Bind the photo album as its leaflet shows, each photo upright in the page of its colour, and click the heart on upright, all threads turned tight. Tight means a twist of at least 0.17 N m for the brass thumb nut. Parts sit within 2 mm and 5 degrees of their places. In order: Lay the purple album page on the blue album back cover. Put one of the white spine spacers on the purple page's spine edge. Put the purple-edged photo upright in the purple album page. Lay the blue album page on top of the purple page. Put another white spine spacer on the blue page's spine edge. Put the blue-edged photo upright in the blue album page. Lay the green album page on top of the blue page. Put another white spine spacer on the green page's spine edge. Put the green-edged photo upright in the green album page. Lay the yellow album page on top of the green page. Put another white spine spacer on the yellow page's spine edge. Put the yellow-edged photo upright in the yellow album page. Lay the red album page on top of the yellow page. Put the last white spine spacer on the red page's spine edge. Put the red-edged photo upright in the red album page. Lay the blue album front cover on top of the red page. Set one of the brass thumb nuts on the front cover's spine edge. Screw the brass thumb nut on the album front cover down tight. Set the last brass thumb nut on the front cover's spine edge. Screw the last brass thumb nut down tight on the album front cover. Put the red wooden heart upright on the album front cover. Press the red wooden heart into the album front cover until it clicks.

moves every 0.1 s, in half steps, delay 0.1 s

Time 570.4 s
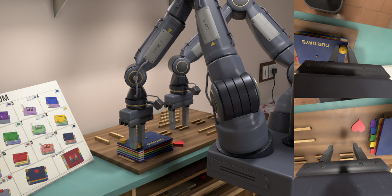C514 R529614601500600499429500430060e585502614 L491613548500600500426500433024e538491548

L502498500500622500500
L502498500500624500500e471490451
L502498500502624500500
L502498500502622500500e474496455
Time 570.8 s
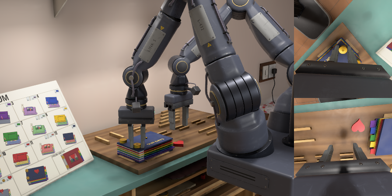C514 R529614601500600499429500430060e585502614 L491613548500600499402500517024e532488537

L502498500500622500500
L502498500500622500500
L502498500500624500500
L502498500500622500500e477502465
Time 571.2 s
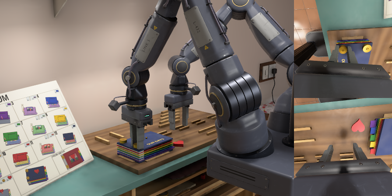C514 R529614601500600499429500430060e585502614 L491613548500600500451500587024e526487528

L502498500502618500500
L502498502502576500500
hold
L502496502500504500500
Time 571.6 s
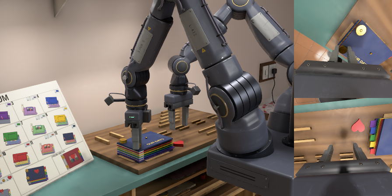C514 R529614601500600499429500430060e585502614 L491613548500600500525500597024e522487521

hold
L502498500
L502498500502490500510
L502498500500450500507e511498519
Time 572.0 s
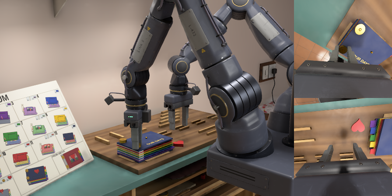C514 R529614601500600499429500430060e585502614 L491613548500600500527500596024e522487521

L502498500500406500500
L502498500500382500500
L504498497500374500500e524500543
L504498497498376500500
